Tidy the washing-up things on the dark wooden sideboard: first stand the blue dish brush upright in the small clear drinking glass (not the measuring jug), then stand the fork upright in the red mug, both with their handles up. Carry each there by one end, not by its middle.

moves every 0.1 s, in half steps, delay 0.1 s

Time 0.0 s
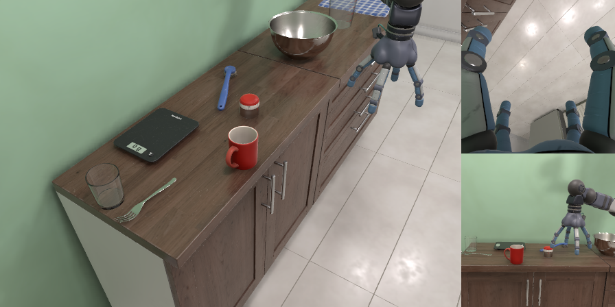C541 R591637460500600500583500444150t500414647i586500647m500586647r414500647e607594522

hold
B502497500
B508490500
B517480500
B525470500
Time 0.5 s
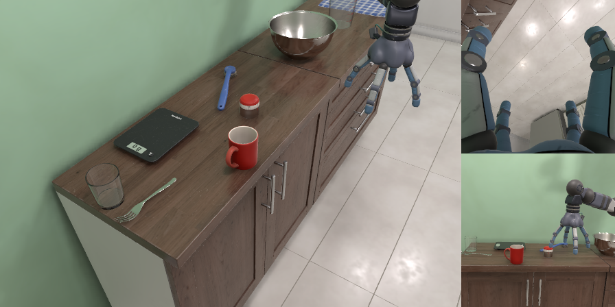C541 R586637460500600500583500444150t500414647i586500647m500586647r414500647e602594522

B531462500
B536457501
B539453501
B540452500
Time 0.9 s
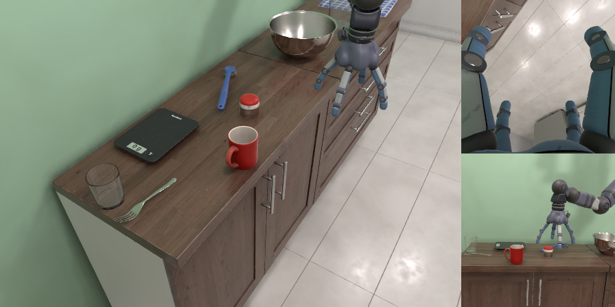C541 R562637458500600500583500444150t500414647i586500647m500586647r414500647e578594520

B539453500
B536456500
B531462500
B525469500
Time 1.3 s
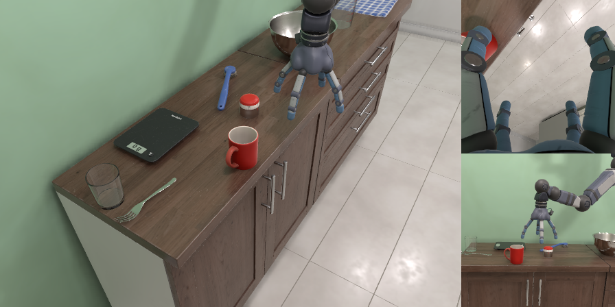C541 R539637456500600500583500444150t500414647i586500647m500586647r414500647e558594518

B518478501
B510488500
hold
hold
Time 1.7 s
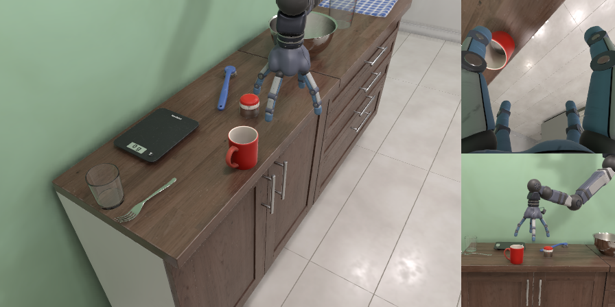C541 R529637455500600500583500444150t500414647i586500647m500586647r414500647e545594516

hold
hold
hold
R495504509494512500500t500503500i497500500m500497500r503500500
R489508517487526502500t500506500i494500500m500494500r506500500
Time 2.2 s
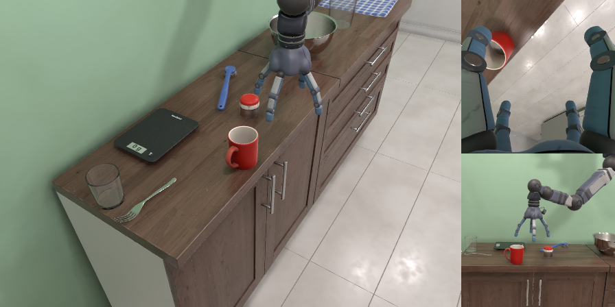C541 R529637455500600499582500443150t500414647i586500647m500586647r414500647e545596518

R480516530489546501500t500509500i491500500m500491500r509500500
R471520538493564499500t500510500i490500500m500490500r510500500
R464526548495578496500t500509500i490500500m500490500r510500500
R461528553497586495500t500507500i490500500m500490500r510500500
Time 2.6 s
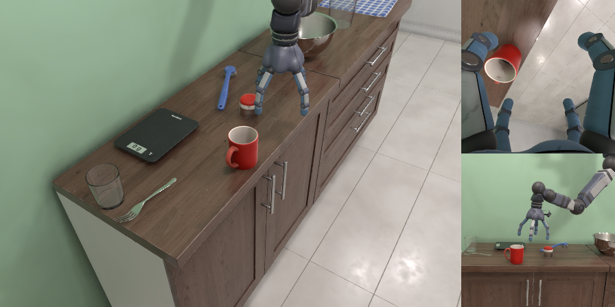C541 R524641462498600493554495416132t500426647i574500647m500574647r426500647e544604527

R461528556498588496500t500505500i489500500m500489500r511500500
R461524556498588496500t500505500i489500500m500489500r511500500
R461524556498590493500t500506500i489500500m500489500r511500500
R461524556498590493500t500507500i489500500m500489500r511500500
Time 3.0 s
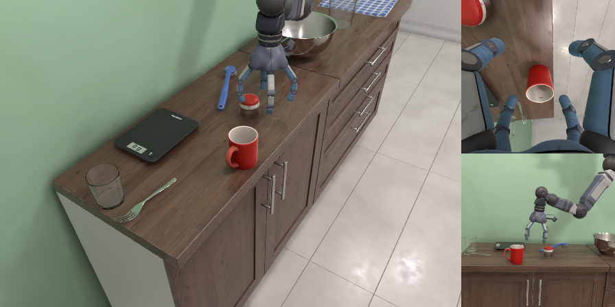C541 R516646472497600492498492400114t500433647i563500647m500563647r437500647e543608535

R462522557500588494500t500508500i489500500m500489500r511500500
R461520559500588494500t500509500i489500500m500489500r511500500
R461520559500590494500t500509500i489500500m500489500r511500500
R463520560501590496500t500509500i488500500m500488500r512500500
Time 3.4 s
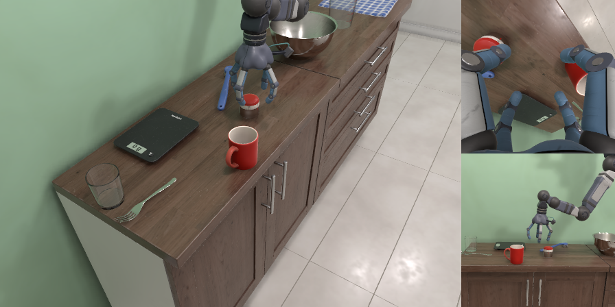C541 R507651487497600493429493430088t500444647i548500647m500548647r452500647e541613545

R463518560501588496500t500509500i494500500m500494500r506500500
R463518560501588496500t500509499i494500499m500494499r506500499
R461518559501590496500t500510499
R461518562502590494500t500505500
